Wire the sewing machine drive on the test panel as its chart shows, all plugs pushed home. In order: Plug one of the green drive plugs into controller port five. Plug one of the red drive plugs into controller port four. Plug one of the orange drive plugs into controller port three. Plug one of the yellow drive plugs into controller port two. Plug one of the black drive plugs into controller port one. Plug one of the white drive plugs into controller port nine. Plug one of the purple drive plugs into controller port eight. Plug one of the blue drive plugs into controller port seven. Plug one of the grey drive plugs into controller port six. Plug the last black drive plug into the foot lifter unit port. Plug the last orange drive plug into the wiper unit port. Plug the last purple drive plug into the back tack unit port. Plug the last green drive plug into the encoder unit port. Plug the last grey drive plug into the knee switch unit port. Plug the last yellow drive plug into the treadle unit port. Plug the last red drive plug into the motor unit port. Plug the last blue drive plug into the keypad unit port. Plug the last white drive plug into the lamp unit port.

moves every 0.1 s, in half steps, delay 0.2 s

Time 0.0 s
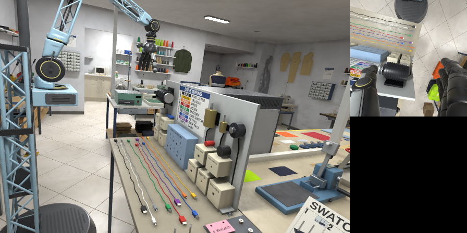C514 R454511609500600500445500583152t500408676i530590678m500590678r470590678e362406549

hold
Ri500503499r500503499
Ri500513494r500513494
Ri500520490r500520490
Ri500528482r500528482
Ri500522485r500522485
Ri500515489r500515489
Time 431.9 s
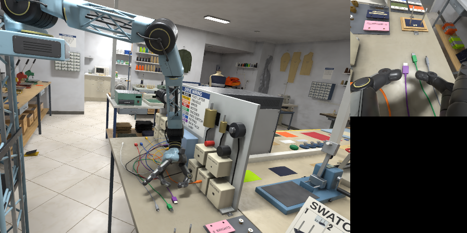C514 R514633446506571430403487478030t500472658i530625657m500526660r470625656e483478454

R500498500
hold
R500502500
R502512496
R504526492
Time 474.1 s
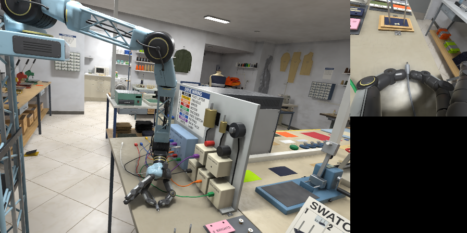C514 R497643429506564423403485480006t500483659i530622659m500511660r470620661e482487459

R500462500t500511493i500492506m500485491r500492506
R500464500t500509494i500492506m500488493
R500472500i500492505
R500478500i500492505
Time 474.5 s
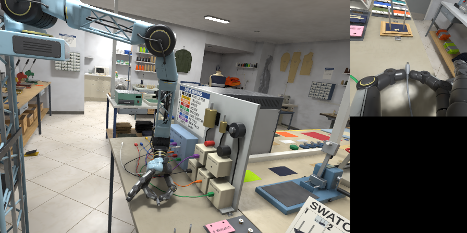C514 R497637429506564423403485480005t500483659i530613666m500511660r470609669e483481458

Ri500492505
R500496500i500492505r500501499
hold
Ri500496502r500500499
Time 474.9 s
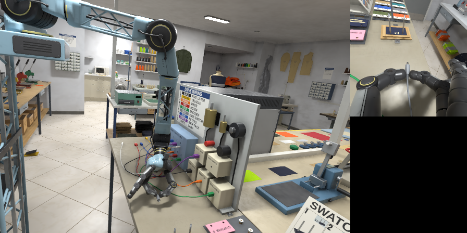C514 R497633429506564423403485480005t500483659i530604672m500511660r470607671e483476458

Rr500497502
Rr500495503
Rt500509493i500499500r500494504
R501500502i500498501r500497501
hold
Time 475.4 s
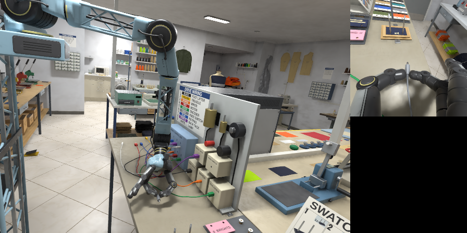C514 R497633429506564423403485480005t500483659i530599675m500511660r470605672e483476458

Ri500497501
Rt500509494i500498500r500497501
Rr500495502
hold
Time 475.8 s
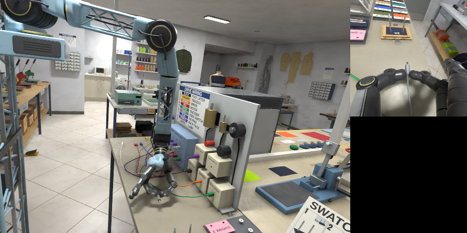C514 R497633429506564423403485480005t500483659i530595676m500511660r470600674e483476458

R501496502500498500500i500499500r500495502
R504490502500492500500
R511480505500484500500
R515472507500474500500
R517466507500468500500
R520462508500464500500
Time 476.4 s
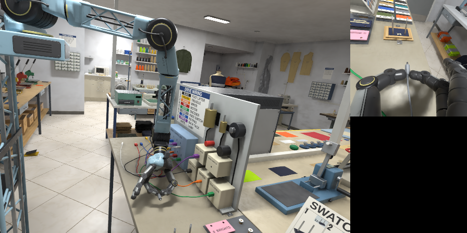C514 R498631429510564424404485475005t500483659i530594676m500511660r470595676e484474459

R523458508500462500500t500510493i500501500m500486492
R523458508500460500500t500509494m500488493
R521460510500460500500t500510493m500487492
R523462508502460499500
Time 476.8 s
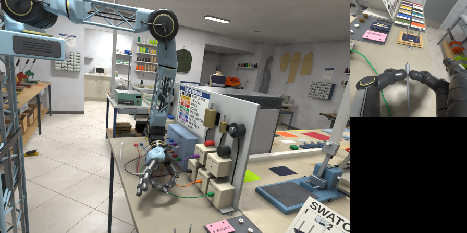C514 R503624431528564428413485453005t500483659i530594676m500511660r470595676e484465464

R523466508500460500500t500512492m500484490
R525472507500460500500t500513491m500481488
R526476509500460500500t500512492i500499501m500484490
R526480506502460499500t500513491m500481488
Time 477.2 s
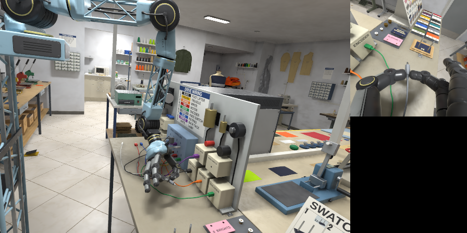C514 R508616433547564439430485431005t500483658i530595676m500511660r470595676e483457467

R525484507502460499500t500515490m500478486
R526486506500460500500t500517488m500476483
R527486508500460500500t500518487m500473481
R526486506500460500500
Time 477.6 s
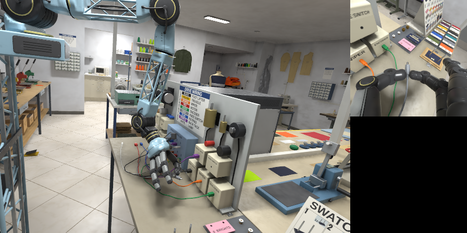C514 R513612435562564454452485414005t500483658i530594677m500511660r470595676e483453466

R526486506503460500500t500520486i500500499m500472481
R528486505502460499500
R528486505502460499500
R528486505500458500500
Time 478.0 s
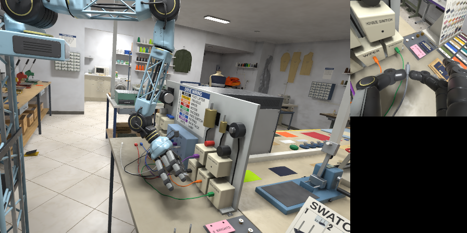C514 R519609437571565473477485404005t500483659i530594677m500511660r470595676e483450462

R529486507500460500500
R532486507502460499500
R536488509503462500500
R544490511501466502500
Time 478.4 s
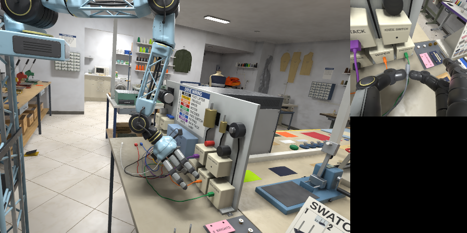C514 R524606439576565493505485401005t500483659i530594676m500511660r470595676e483448456

R552494515500472500500
R558498520500478500500e500500493
R553500519500484500500e501502502
R541498517e501502504
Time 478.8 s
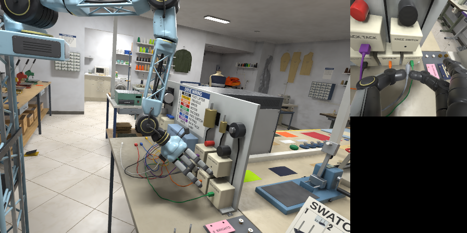C514 R533604442575565511527485405005t500483659i530594676m500511660r470595676e482446450

R524498510e500500507
R511498505t500518488i500499501m500477485r500498501
Rt500514490i500495503m500482489r500495502
Rt500511493m500487493
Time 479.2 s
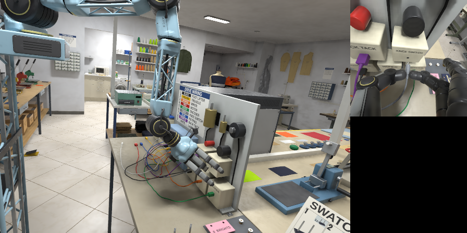C514 R541604446574565517534485407005t500483659i530594676m500511660r470595676e482446451

Ri500498501r500498501
R500500500i500502499r500502500
R503500500500496500500
R506500501500492500500
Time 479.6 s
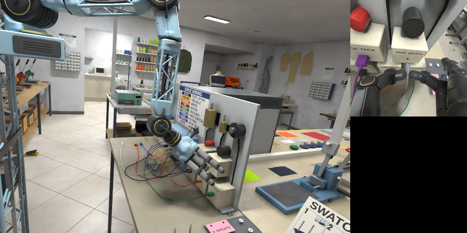C514 R542604446574565517534485407005t500483659i530590678m500511661r470590678e482446452

R507500500501490502500i500502499r500501499
R507500500501490502500
R508500501
R509500503500496500500
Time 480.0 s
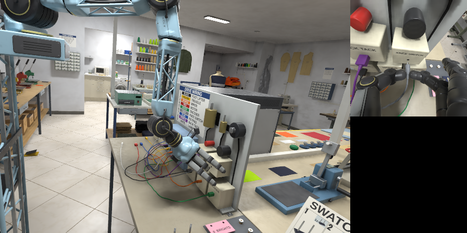C514 R543605446573565520538485409005t500483659i530593677m500511661r470593677e482446450

R509500506
R508500504
hold
Rt500512492i500501500m500483490r500501500
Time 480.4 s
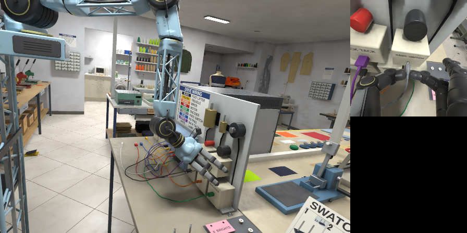C514 R544605446573565522541485410005t500483659i530594677m500511661r470594677e482446449

Rt500514491m500480488
Rt500516490m500478486
R504498502t500517488m500475483
Rt500520486m500471479
R507496503
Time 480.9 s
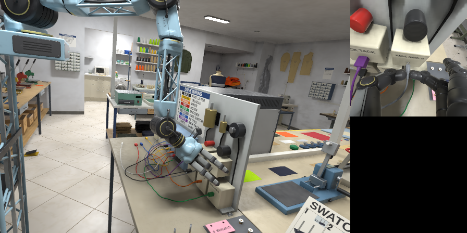C514 R545605447572565522541485410005t500483659i530595676m500511661r470595676e482446449

R507496503
R508494504
R508496504
R511498505
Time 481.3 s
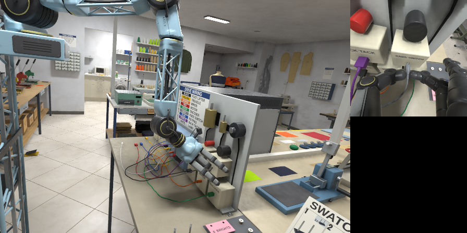C514 R545604447572565522541485410005t500483659i530595677m500511661r470595676e482446449

hold
R509502503
R507500503
hold
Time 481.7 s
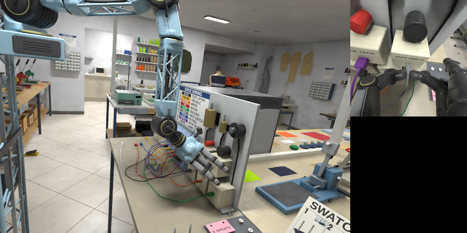C514 R545604447572565522541485410005t500484658i530595677m500511661r470595676e482446449

R504498502
R504498502
hold
hold
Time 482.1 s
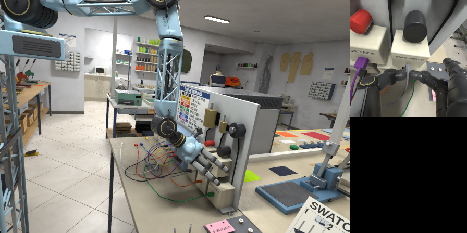C514 R545604447572565522541485410005t500484659i530595677m500511661r470595676e482446449

Rt500510494m500484491
Rt500501500m500499500
Rt500499500m500501500
Rt500499500
Rt500498500m500502500
Rt500498500m500502500
Rt500495500i500505497m500506500r500505497
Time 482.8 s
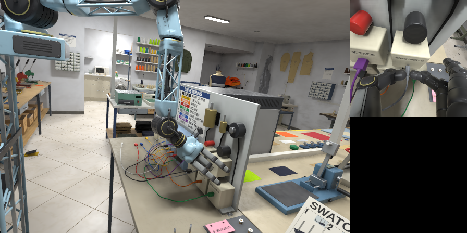C514 R546604447572565522541485410006t500483659i530595677m500512661r470595676e482446449

Rt500494499i500517491m500508499r500517491
Rt500496499i500520488r500520489
Ri500516490m500504499r500519488
Ri500514490r500512491
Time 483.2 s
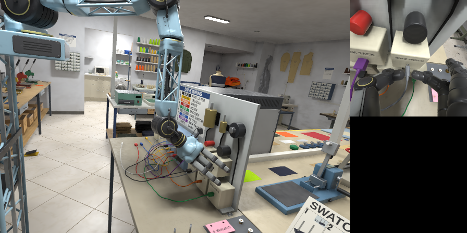C514 R546604447573565522541485410017t500478658i530604672m500518661r470604672e482446449

Ri500511491r500509492
Rt500501500i500508493
Ri500503497r500508493
Ri500505496
